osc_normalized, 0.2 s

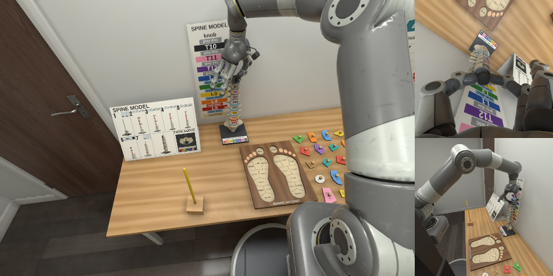R 321 -625 373, 0 0 -100, 69 72 0, 21, tips 0 -24 157, 30 103 173, 0 20 160, -30 103 173. Base. Camera 310 97 858, 14 -62 -77, -99 -13 -8

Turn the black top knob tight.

[0.002, -0.001, 0.000, 0.001, 0.000, -0.223, 0.92, 0.000, 0.000, 0.000, 0.000, -0.011, 0.001, 0.000, 0.000, 0.000, 0.000, -0.013, 0.002, 0.000, 0.000, 0.000]
